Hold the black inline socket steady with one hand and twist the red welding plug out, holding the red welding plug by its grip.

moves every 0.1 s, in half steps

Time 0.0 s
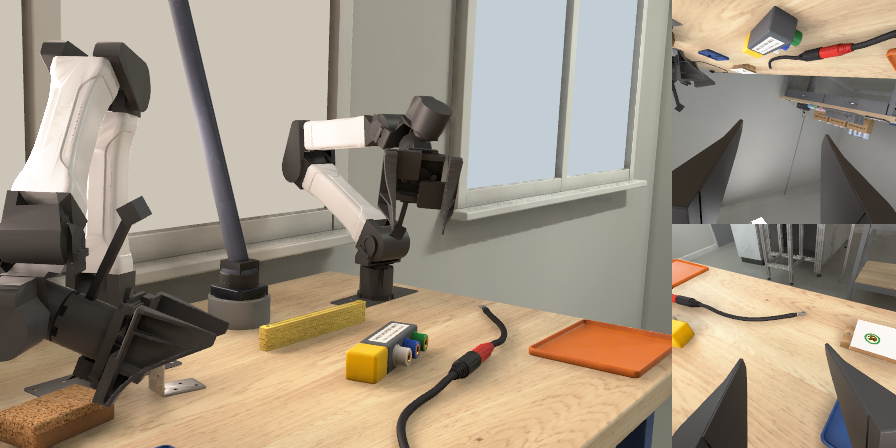C508 R469558451593535489498476403075 L533545564497537407599510501075

R500500500500500500480 L500500500500500500480
R504496502494496502500 L503506497502500499500
R508490503488488508500 L506514495502502496500
R519482507475476514500 L511520491504504489500
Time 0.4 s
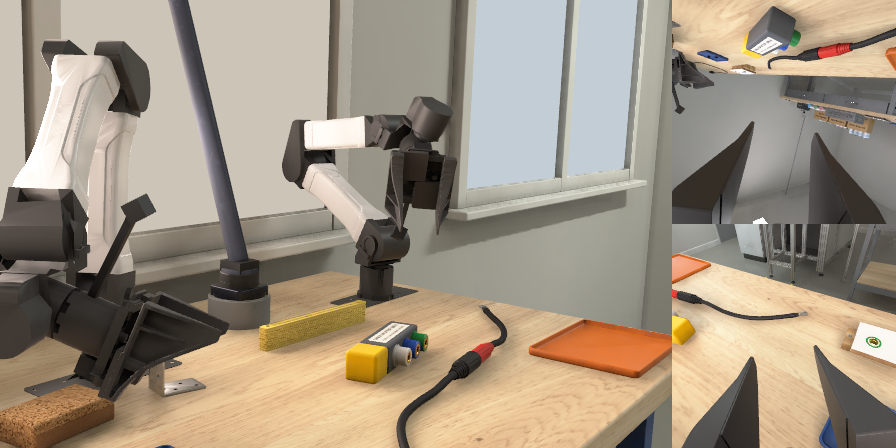C508 R470557452593537492503472404055 L533546564497537407600509500055

R531478515462462520500 L512520487505506485500
R544476530449446523500 L514520480504508480500
R555472545439434524500 L519520476504510473500
R560476552429426516500 L522522473504510471500
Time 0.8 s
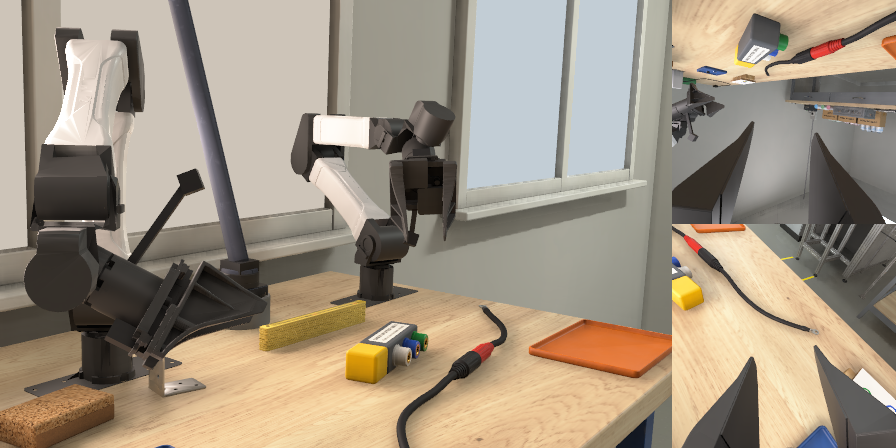C508 R480553458586549510541444428055 L536548560497540408600495494055

R563486552427420507500 L522524473505510472500
R564500550430418494500 L522526473505510472500
R564510550433418483500 L520526475507510471500
R565518552438418474500 L519526473507510471500
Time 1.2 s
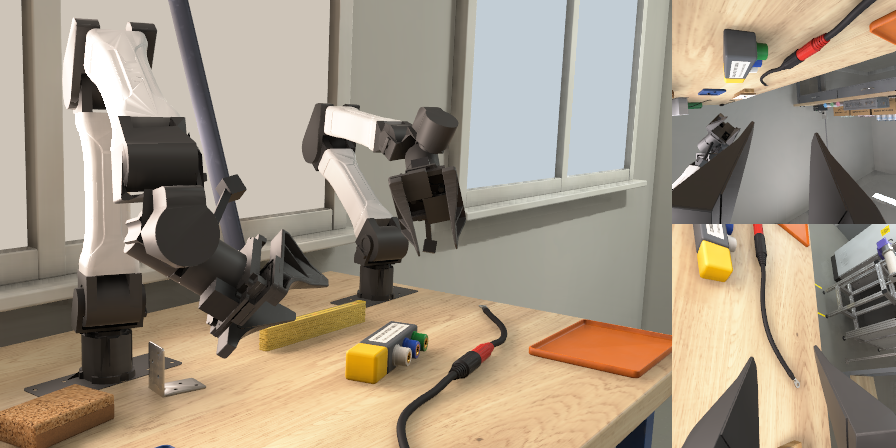C508 R493553469579553531558419491055 L539552555499543410596477487055

R570522554439418465500 L521524472505510469500
R572520554439418460500 L522524473505508469500
R574516555440416457500 L523522472505508466500
R574512555440418457500 L523522472505508466500
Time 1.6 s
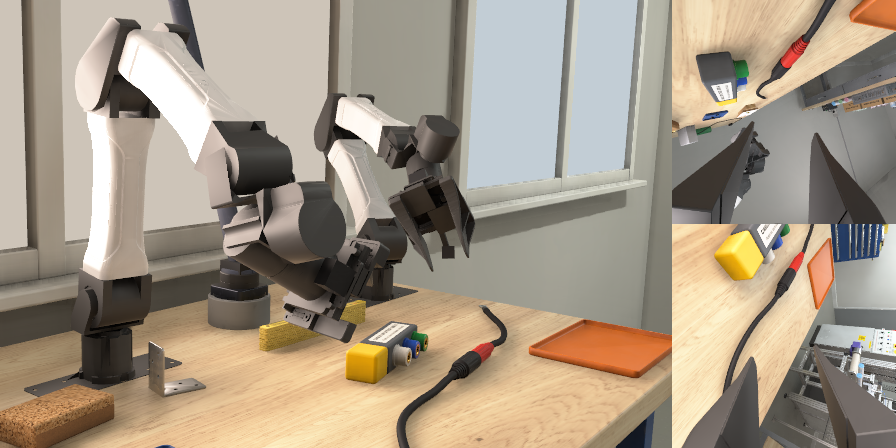C508 R507557480569551551524417551055 L544555550503545411589458481055

R572510560441420458500 L521520472504508465500
R570512561441420461500 L520522475504506465500
R568514561439420463500 L520526477505506469500
R565522560438420464500 L519532479507506471500
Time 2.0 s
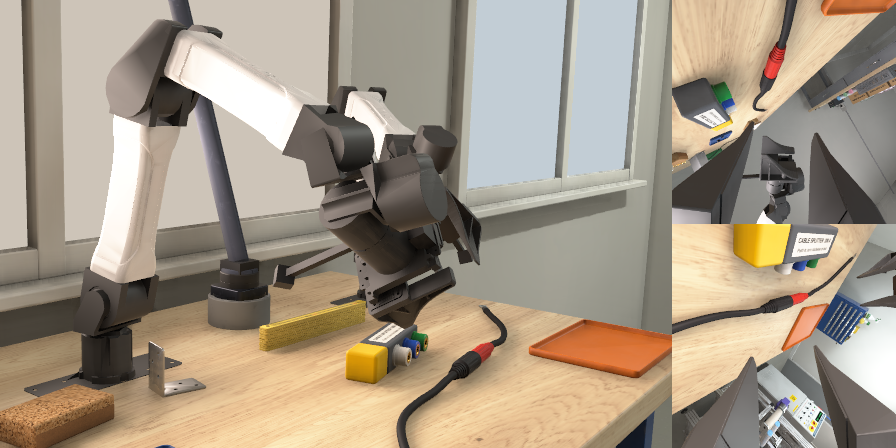C508 R521559491554558562468446578055 L547559545508546412577441476055

R566532562439420463500 L517534480509508471500
R569542557443424464500 L514534483509506474500
R568546549450432466500 L512530487509506477500
R556546544461444473500 L508528491509504479500
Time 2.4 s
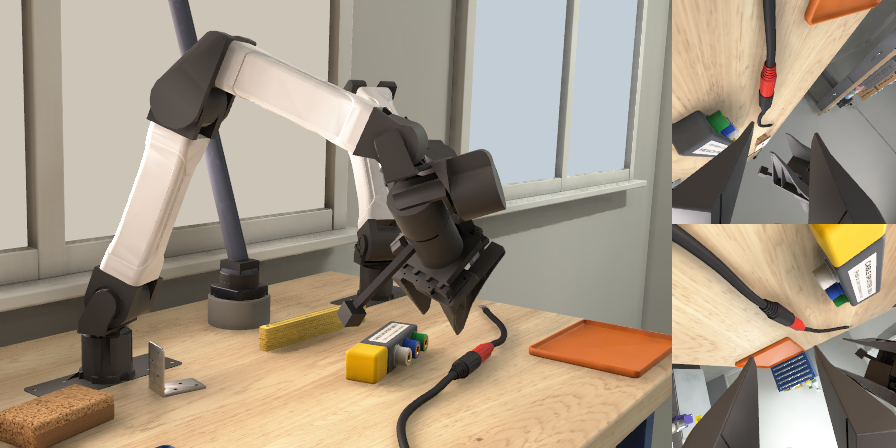C508 R536566502541568561424488564055 L550564541512549414565431470055

R542542540470456481500 L506526495507504484500
R529534531480468488500 L505522496505504488500
R521526519485478492500 L503518497505502490500
R511518509490486498500
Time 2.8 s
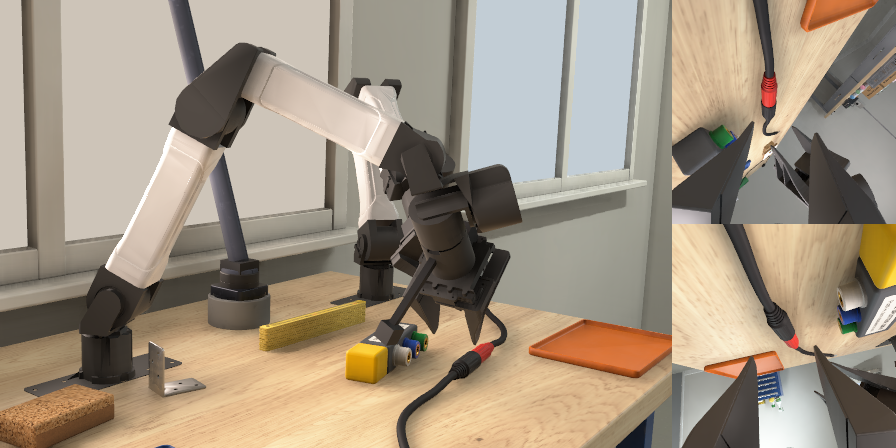C508 R542571507536571560413503550055 L551566540514551415560427467055

hold
R497510503
R494510502497496503500
hold
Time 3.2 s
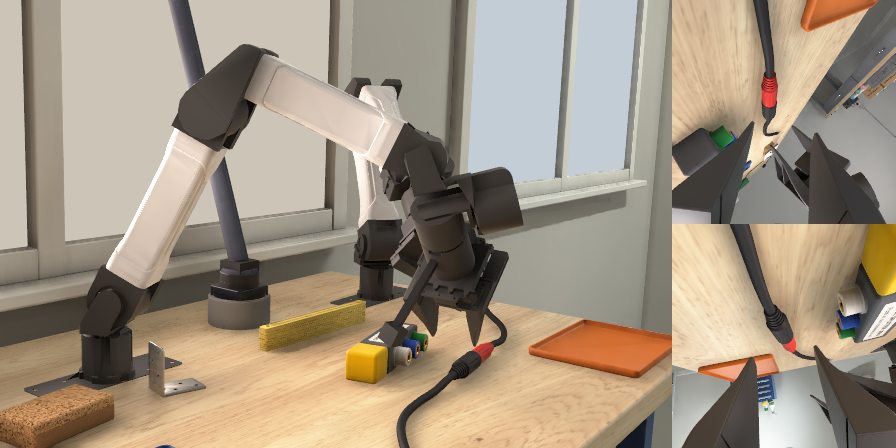C508 R543571507537571559413505549055 L551566540514551415560427467055

hold
R495514510498496507500
R513516518500498506500
R525524529502498506500
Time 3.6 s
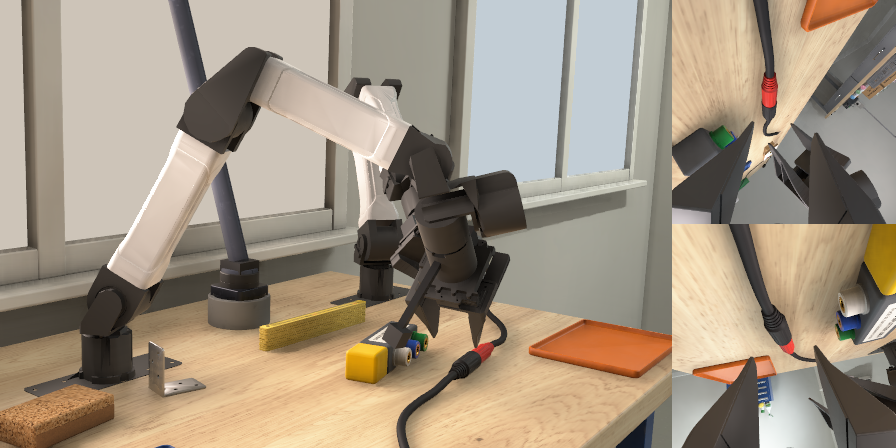C508 R545572509536571560412503548055 L551566540514551415560427467055

R530534532504496505500
R525544529503492503500
R518550521503490503500
R506548513503492503500
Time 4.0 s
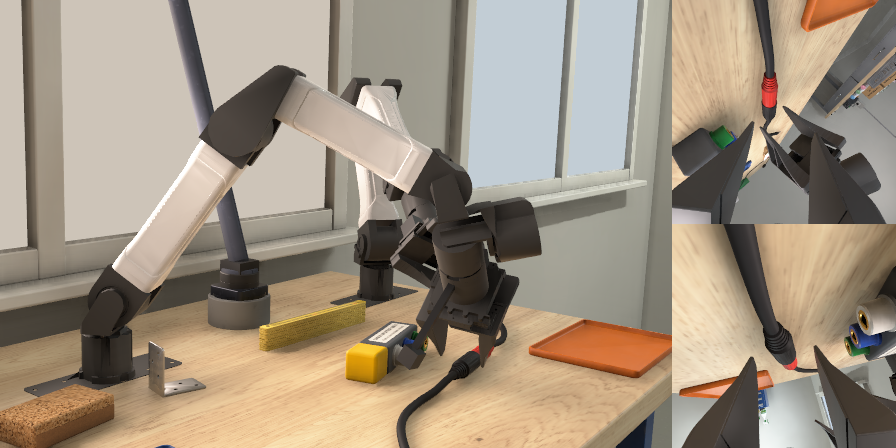C508 R547581513530572563410500544055 L550566540514551415560427467055

R498542510503496503500
R493530511
hold
R492516509501498504500
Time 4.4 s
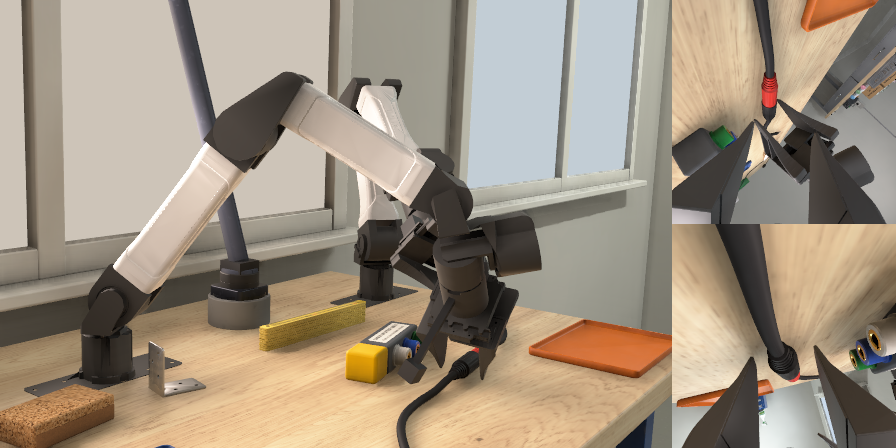C508 R548584514530572563410500544055 L550566540514551415560427467055

hold
R494512508501498504460
R494512508501498504460
R494512508501498504460
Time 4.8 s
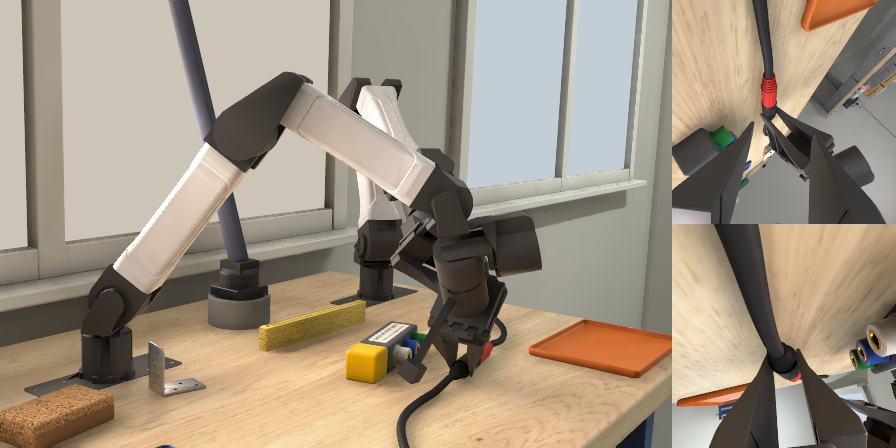C508 R548584514530572563410500544024 L550566540514551415560427467055

hold
hold
R497492508501500502500 L503502495499500498500
R502462506502504499500 L507494484497498500500
R504436505500504494500 L507496468496498501500
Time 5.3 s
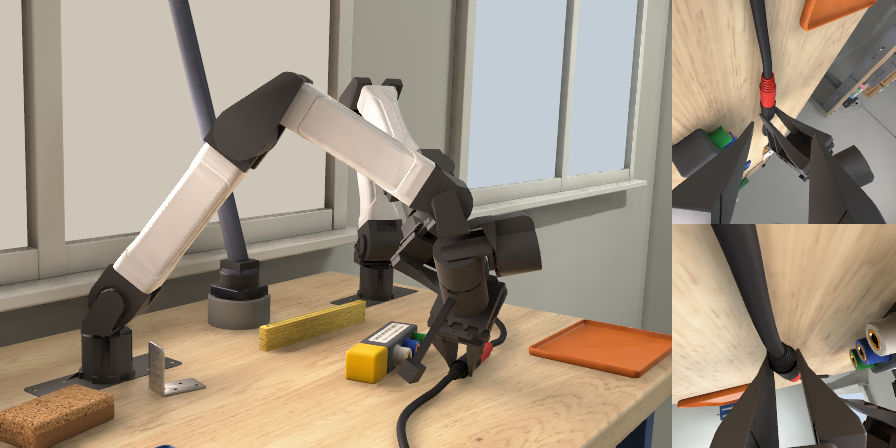C508 R547583513530572562411499545024 L551567540514550415560427467055

R508412506501502492500 L505496454493496501500
R514404507502500487500 L506498442
R519412507 L509502434490498501500
R516432510 L511508436490498501500
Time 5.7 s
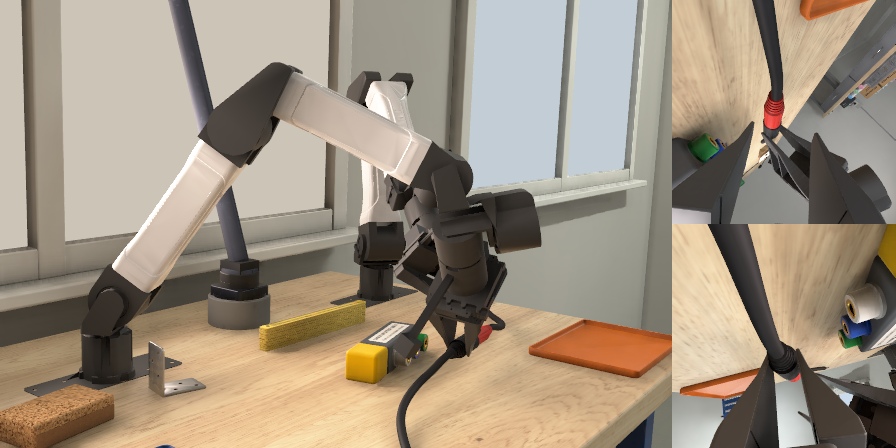C508 R547575513530573562411498546024 L552569531515548414561427469055

R512448508 L507514444493496501500
L505512456
L502506469
L503498479
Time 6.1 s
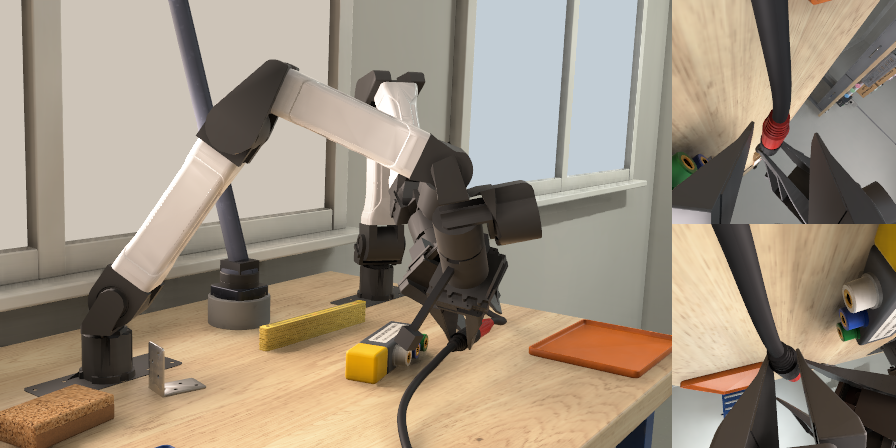C508 R547574513531572562411498546024 L553572523515547413562427472055

R512458508 L501496486
hold
hold
L502492490497498500460
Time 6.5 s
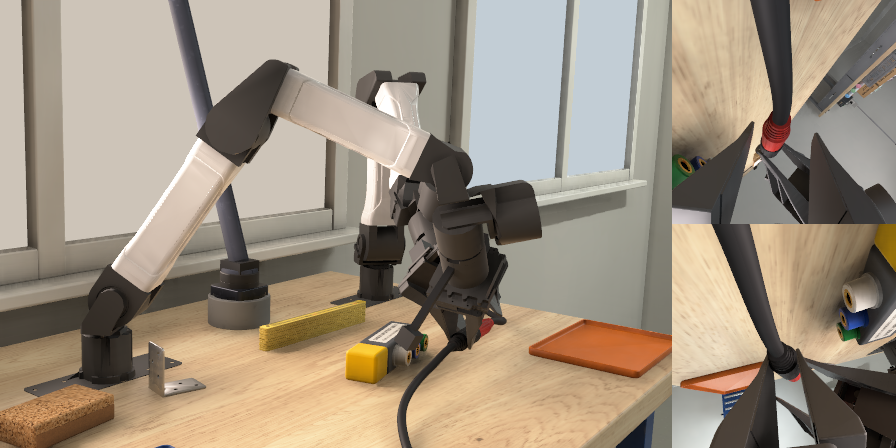C508 R547574513531572562411498546024 L553573522515547413562427471055

L502492490497498500460
L501494492497498500460
L504486489493498498474
hold
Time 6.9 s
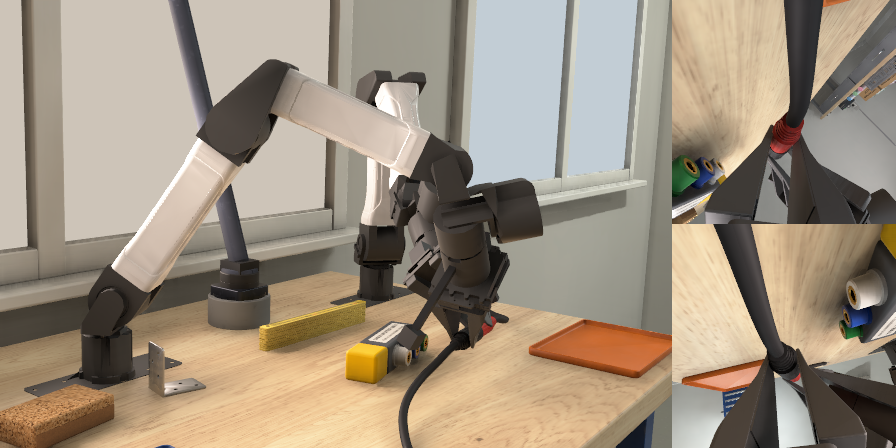C508 R548574513532572562411500546024 L552574523515549414563428470021

L499488490494500502500
L492496491499500508500
L491500492507500520500
R508462509502498490500 L496502495517498535500
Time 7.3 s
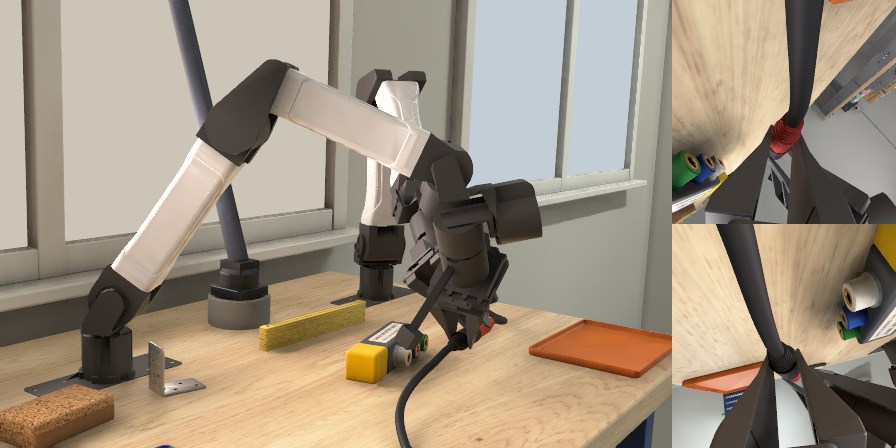C508 R547574513531573561412498547024 L552574523511552415568434468021

L495502497525498547500
L496500501528498555500
L497500500529498559500
L496500501529498559500
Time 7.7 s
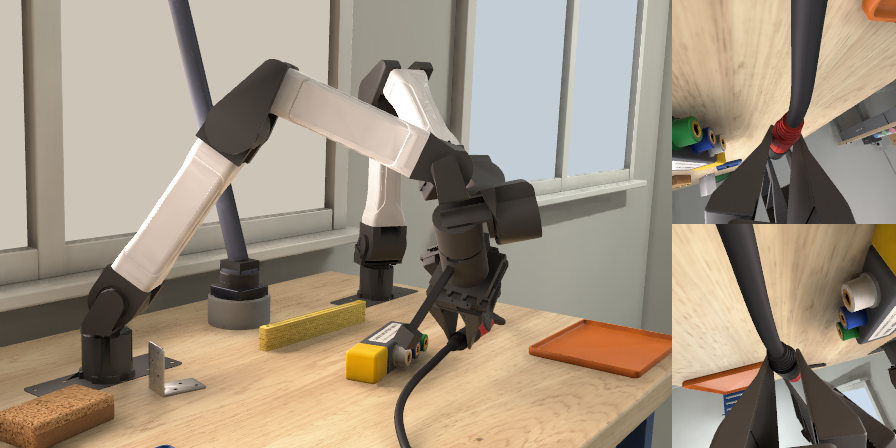C508 R547574513531573561412498547024 L551574523490567427584466457021

L496500501529496559500
L496498501531496561500
L497498500529498559500
L496498498530498556500
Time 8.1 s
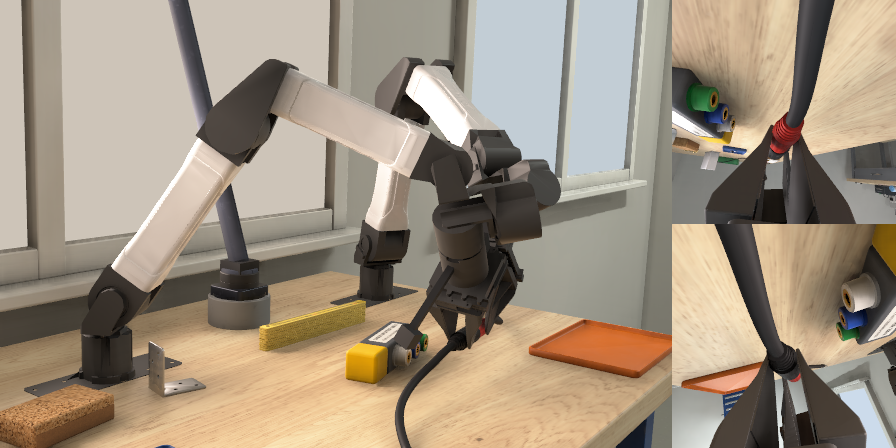C508 R547574513531573561411498546024 L551575523465573441588506454021

L497498497530498556500
L497498497530498556500
L497498497527498553500
L496496495523498546500
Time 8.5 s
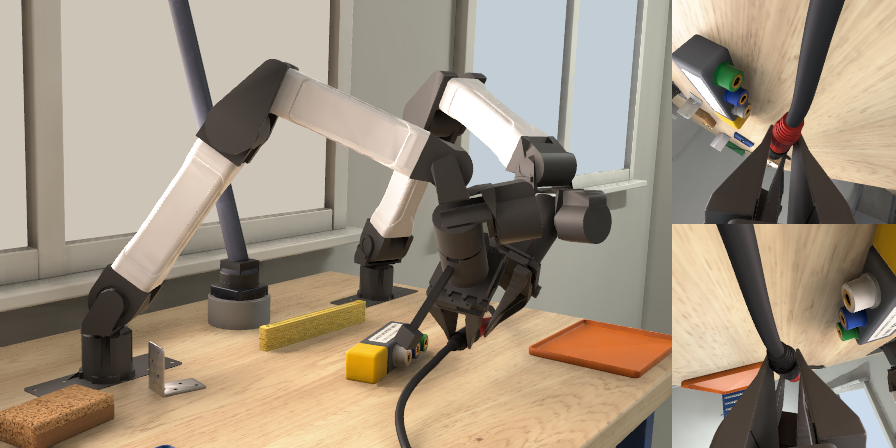C508 R547574513531573561411498546024 L551575524440566455580543458021

L496496495520498536500
L496496495514498525500
L498498494509496516500
hold
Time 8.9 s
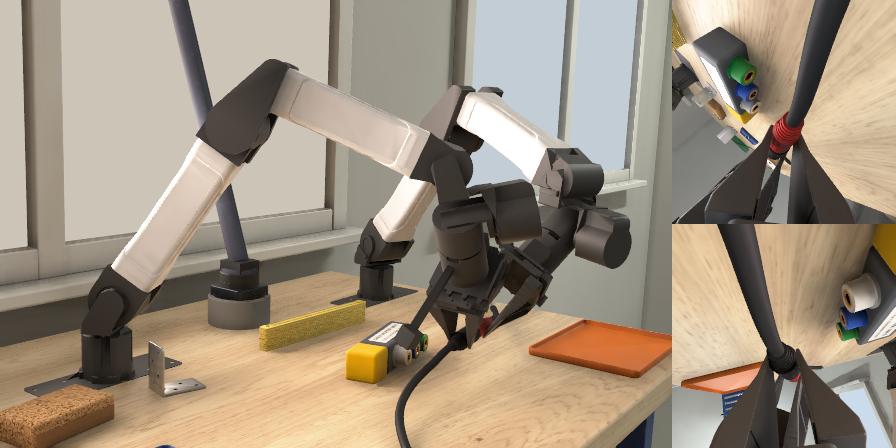C508 R547574513531573561411499546024 L551575524432561459573556461021

hold
hold
L499498493501496504539
hold
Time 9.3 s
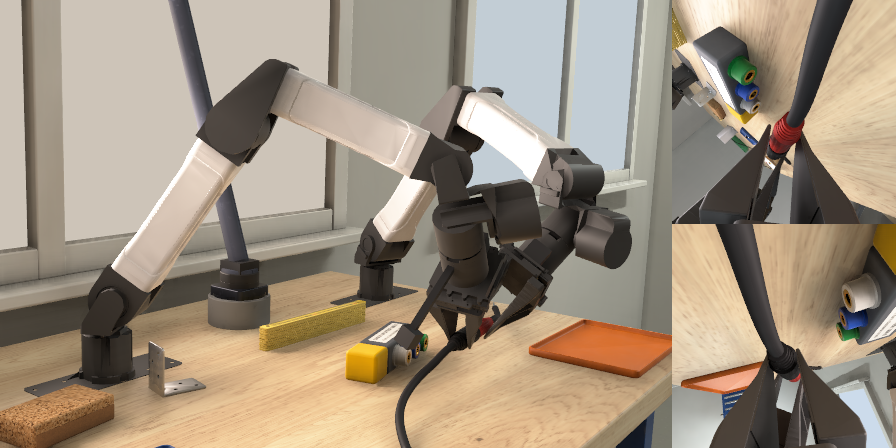C508 R547574513531573561411499546024 L551574524432561459574556462037

L498498494502498506500
hold
L498500494500498503500
L495500497497498497500
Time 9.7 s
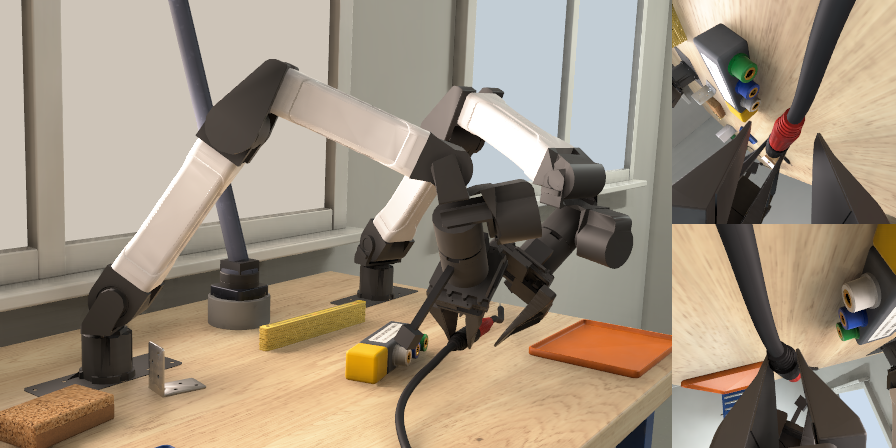C508 R547574513531573561411499546024 L551574523432561459574556462060

L493500501495496488500
L492498506490498479500
L497492505481498466500
L503490503473498452500
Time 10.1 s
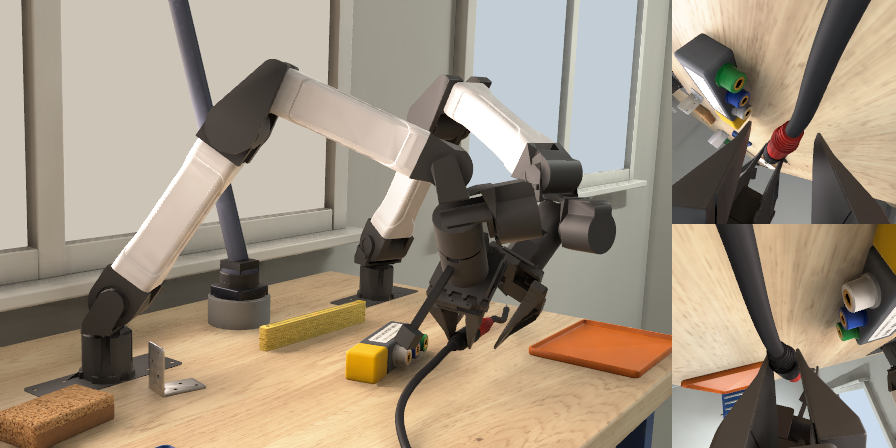C508 R547574513531573561411499546024 L550576524443567453582540459060

L503490503468498444500
L503494503467498439500
L503498503467498436500
L504500502464498433500
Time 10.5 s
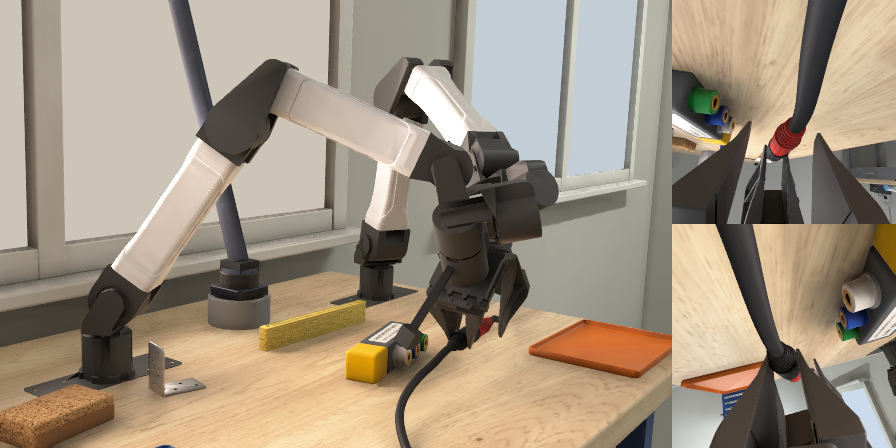C508 R547574513531573561411499546024 L551575524473572436589495455060

L504498499463500432500
L505496496463500432500
L502494493465498438500
L502492496467498446500
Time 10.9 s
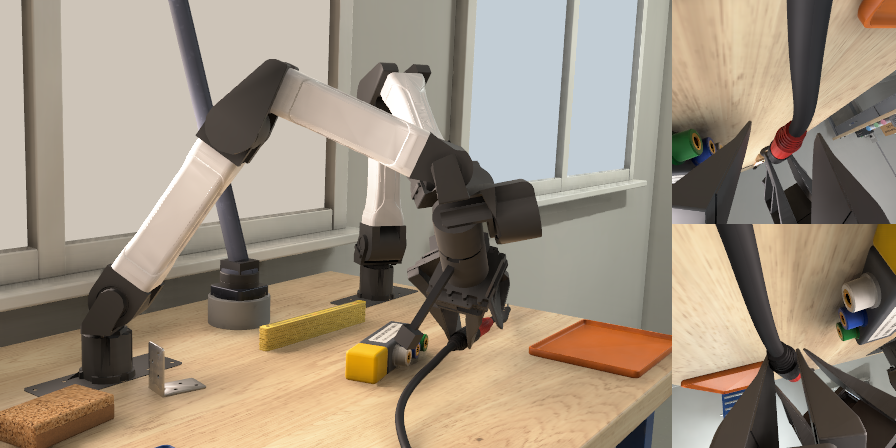C508 R547574513531573561411499546024 L551576523502561421578449463060

L503492500474500457500
L504498502483500467500
L501502502490500479500
L500502500
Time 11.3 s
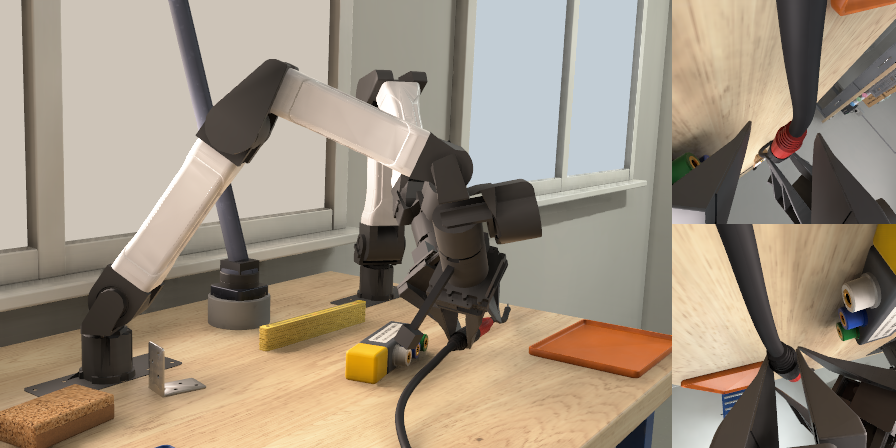C508 R547574513531573561411499546024 L552575523512551415567432469060

hold
hold
L498508504502500496460
L501508504502500496460
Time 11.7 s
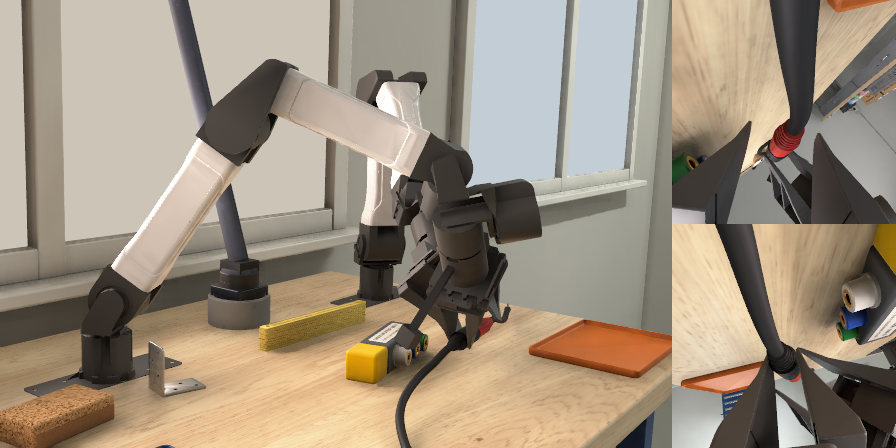C508 R547574513531573561411499546024 L552575523513550414567432470049

L500508503502500499460
L500508503502500499463
hold
hold
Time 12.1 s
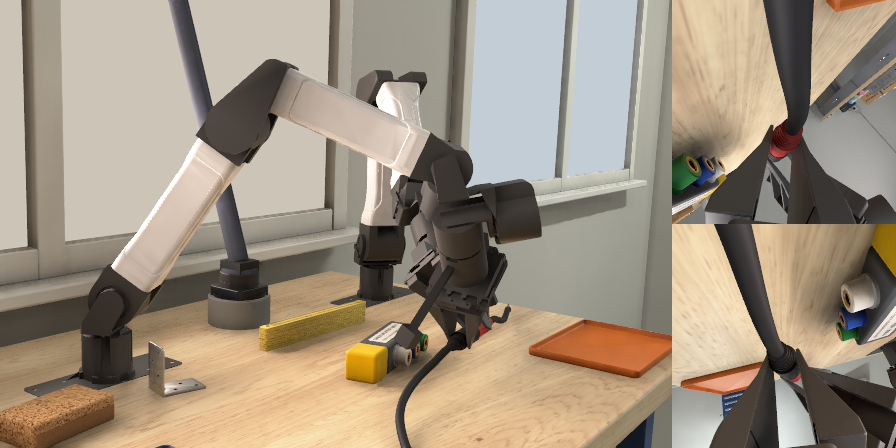C508 R547574513531573561411498546024 L552575523513550414566432470021

hold
L500500500504500507500
R516462510 L503488495507500518500
L500490494516502534500
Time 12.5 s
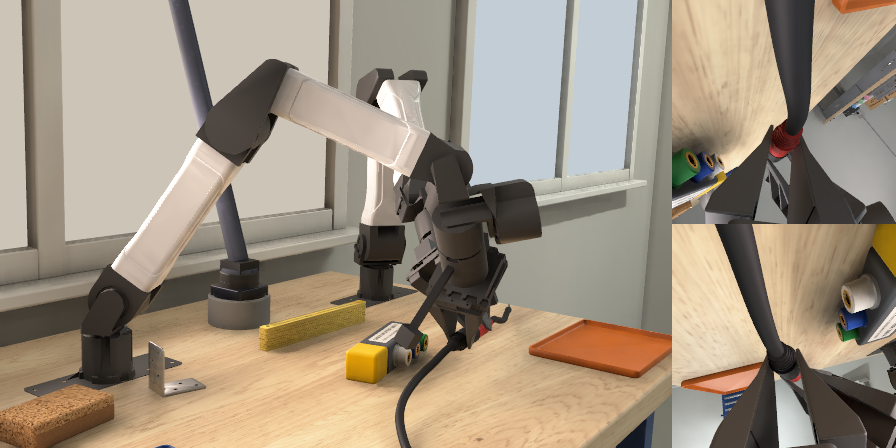C508 R547574513531573561411499546024 L552575523509554416571438467021

L499498496525500545500
R515464505 L501502502530498551500
R513466500501502492500 L505506506534496555500
R508470494498504494500 L507510515537494555500
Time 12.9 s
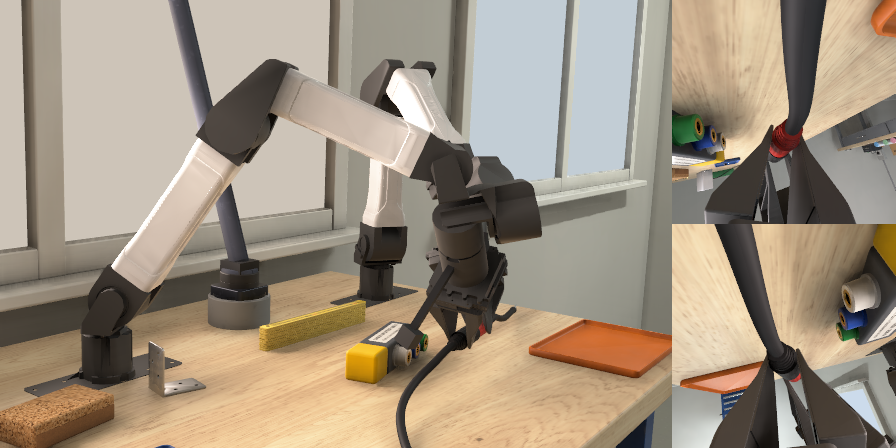C508 R547574513531573561411499546024 L552575524487569429587473458021

R502476480496506498500 L511516525541490554500
R496482474493508501500 L512518532542488549500
R494484468491510502500 L512520539542486540500
R494486465490512503500 L514520541539488533500
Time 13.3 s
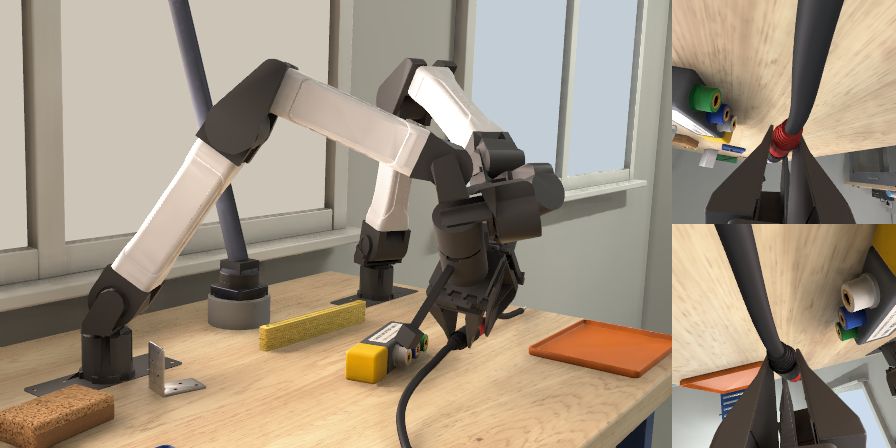C508 R546574512531573561411499546024 L552576524464573441589508456021

R491486465 L514520541536490527500
L515518540534490524500
L514518538534490521500
L514518538532492520500
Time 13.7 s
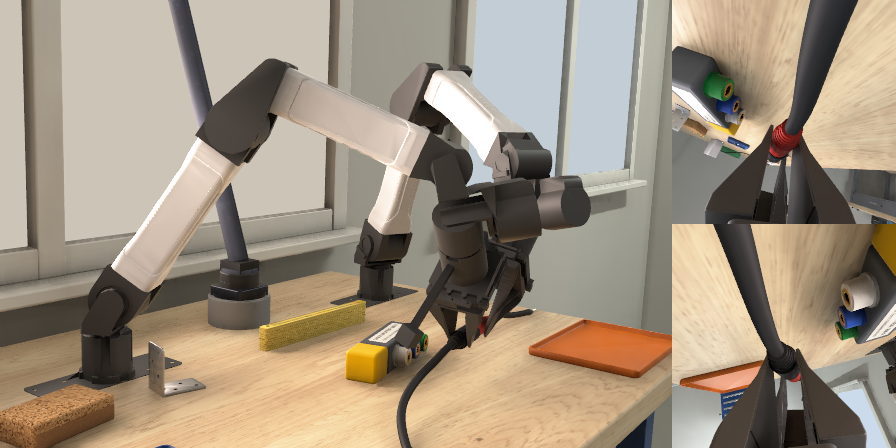C508 R546574512531573561411499546024 L551575525452571448586527457021

L514516538531492518500
L513516536531492518500
L513514536531492518500
L513514536531492518500
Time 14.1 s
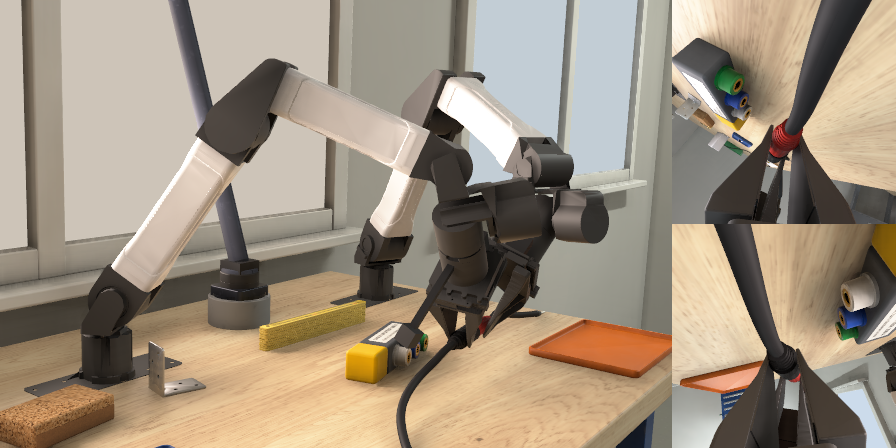C508 R546574512531574560412499547024 L552575526443568454582541460021

L511512535531494518500
R495484473 L507508523524498519500
L503502510517500517500
L501496502510500512500
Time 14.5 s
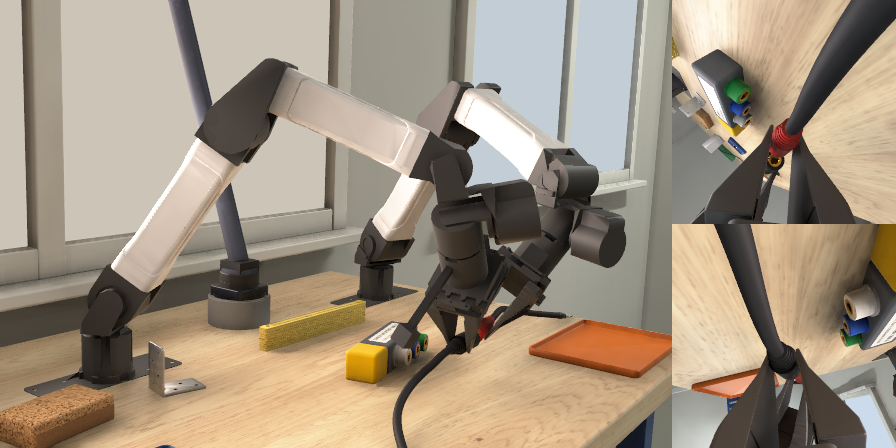C508 R546575509531576558413499549024 L553577529436567463577555468021

L500494500
hold
hold
R497486497499502498500 L503500503495502494500
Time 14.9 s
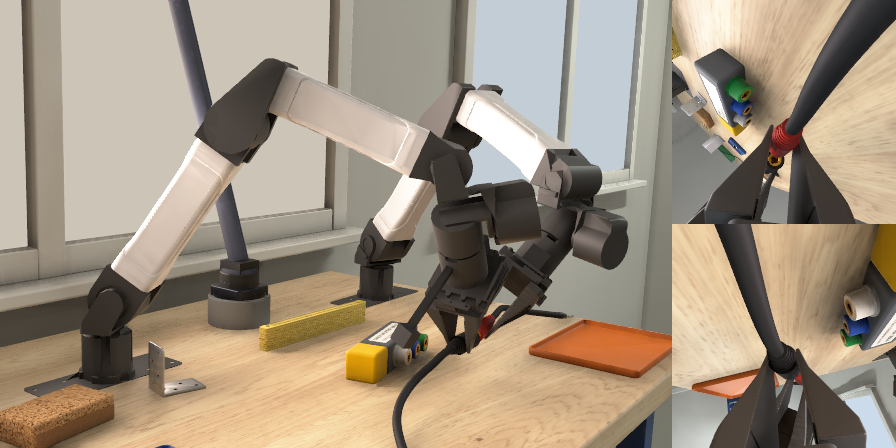C508 R546575509531576558413499549024 L553577529436567463577555468021

R497492505499500498500 L504504507489504481500
R494506508500496500500 L506506513480506467500
R489522509501496502500 L507502515473506460500
R491530511500494500500 L505502509470506455500
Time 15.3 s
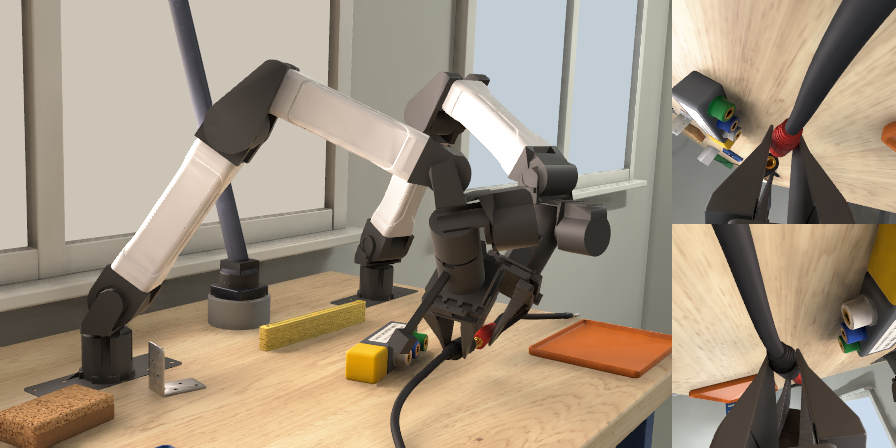C508 R544578510529576558412498547024 L554580531449574456585534460021

R495534512502494499500 L504508505470506452500
R499532508 L505514503472508455500
R501534507502496499500 L507518502475506461500
R501532510 L506516500482504473500
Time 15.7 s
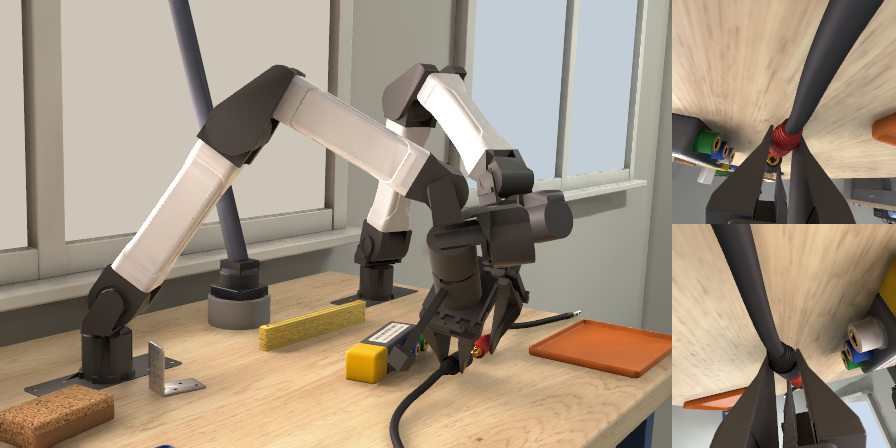C508 R544583511529576558411499546024 L555585532467577445589505454021

R499528508503496500500 L502512499490502482500
R501520507 L502516499498502491500
R501522507 L500524500
R501522507 L500524500502502496500
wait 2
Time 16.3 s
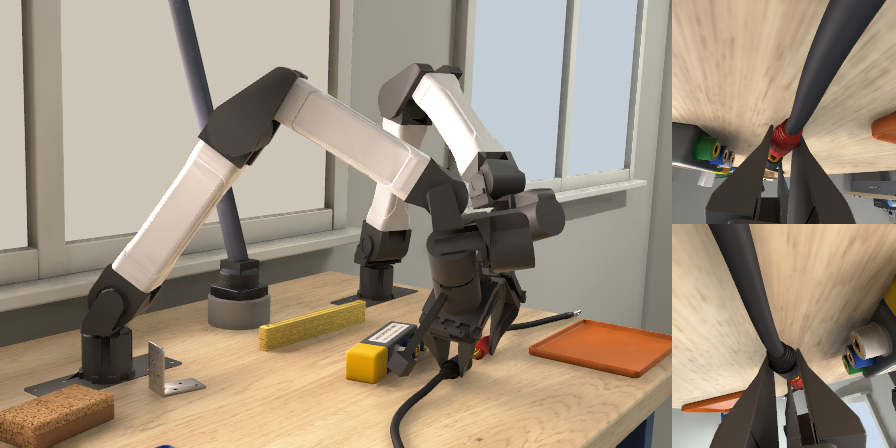C508 R544584511529576559411499545024 L555585532469576443589501454021

R501522507501498502531 L500524500502502496534
hold
hold
hold
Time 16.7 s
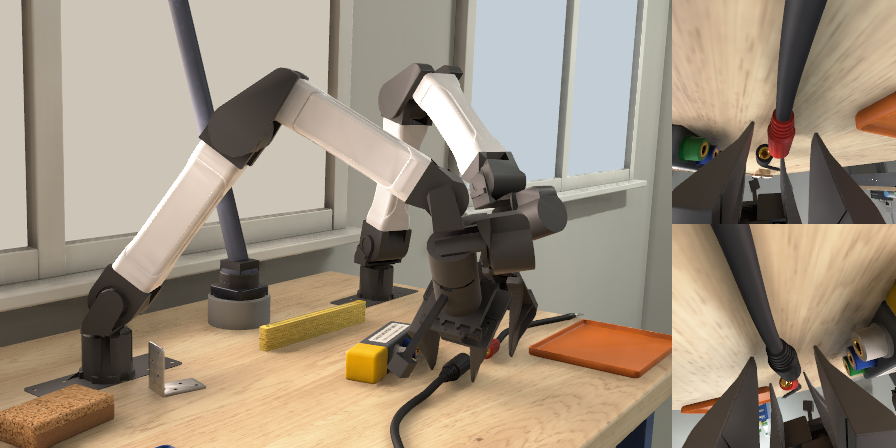C508 R544584511529576559411499545055 L557585531473576441589497455055

hold
hold
R500502506 L483510511507504505500
R500472503502498499500 L488480508505502503500
R496440498500498497500 L489448512503502503500
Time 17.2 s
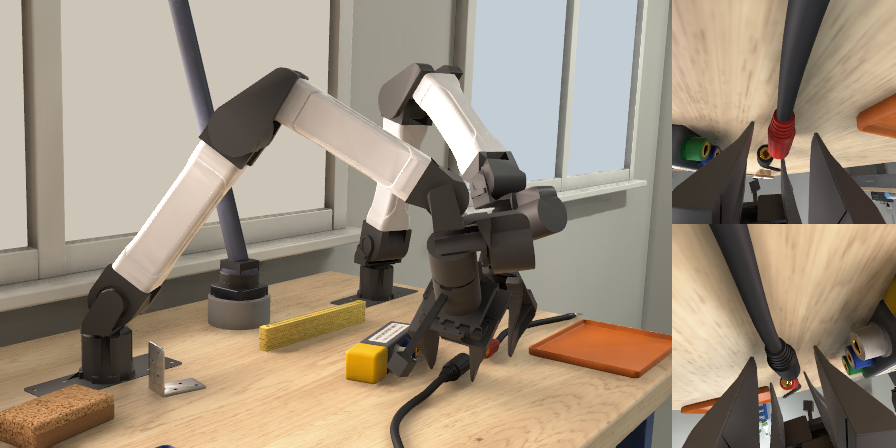C508 R544583510528576559411498545055 L557584532472576442589498454055

R494412492496498493500 L493414516499502498500
R479396481 L499392527494502492500
R456398470495500488500 L503386540490502488500
R437408457492500488500 L501402565490500488500
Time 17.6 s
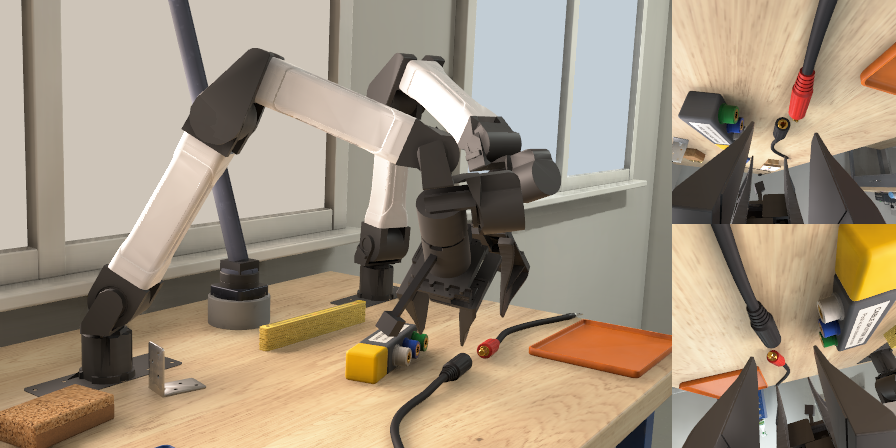C508 R539569508529576558410500545055 L555569538473577442589497454055

R426422453491500487500 L495428586494500490500
R431442456494500490500 L489454586496502493500
R444464469496500493500 L483476567497502497500
R464482483499500496500 L487488540499502498500
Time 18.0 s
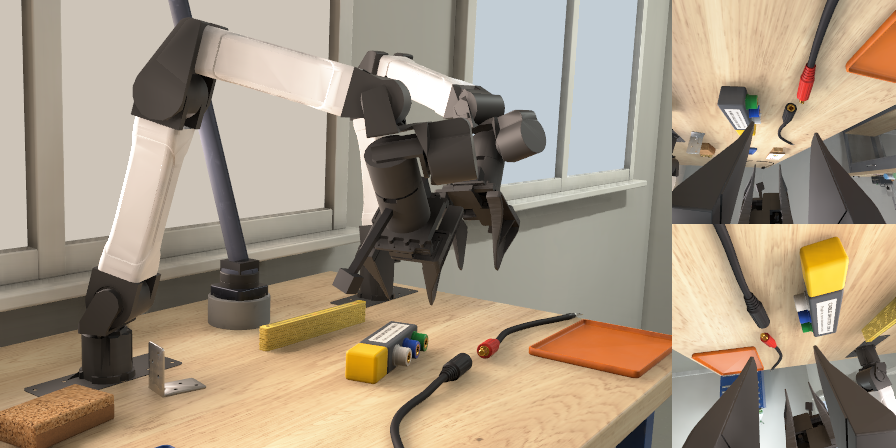C508 R527556500535576554411509545055 L555558552478576439588489454055

hold
R490492498500498497500
hold
hold
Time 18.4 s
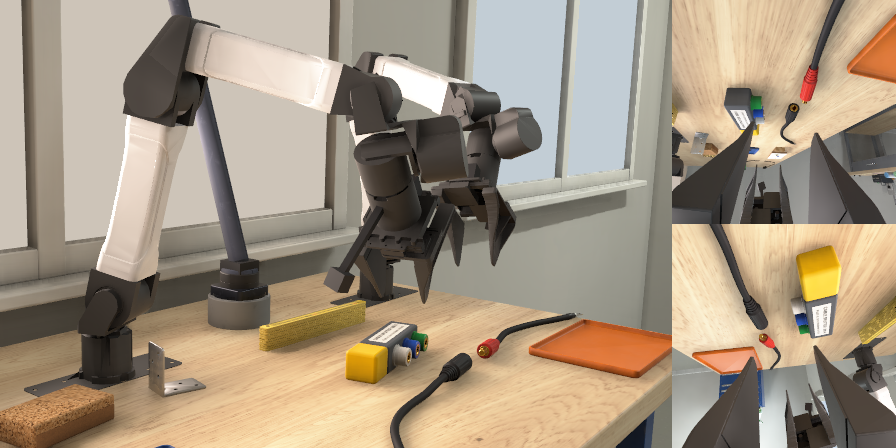C508 R526556499536576554411511544055 L554557554478576439588488454055

R493494501
hold
hold
hold
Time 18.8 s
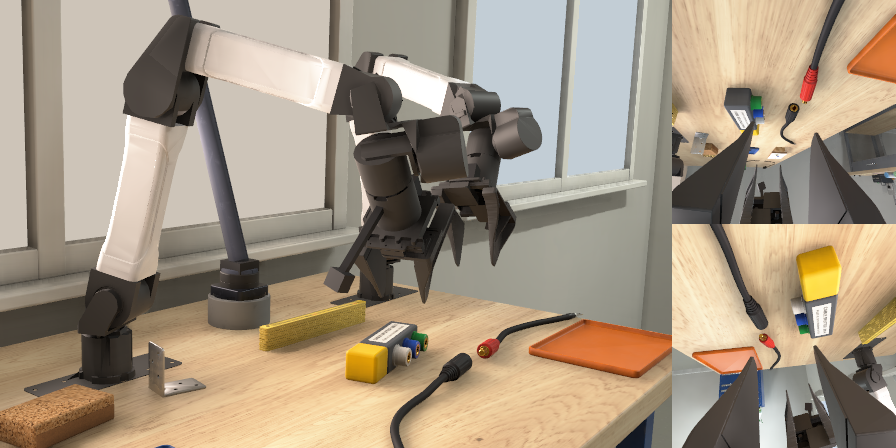C508 R526556499536576554411511544055 L554557554478576439588488454055

hold
hold
hold
hold
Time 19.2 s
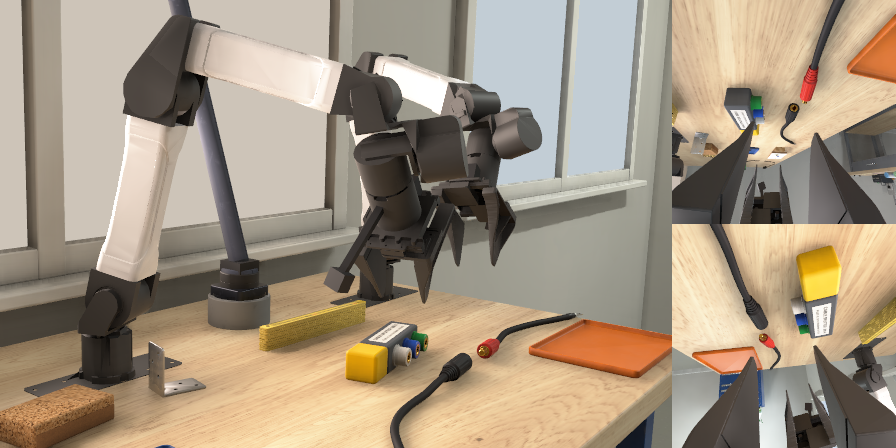C508 R526556499536576554411511544055 L554557554478576439588488454055

done
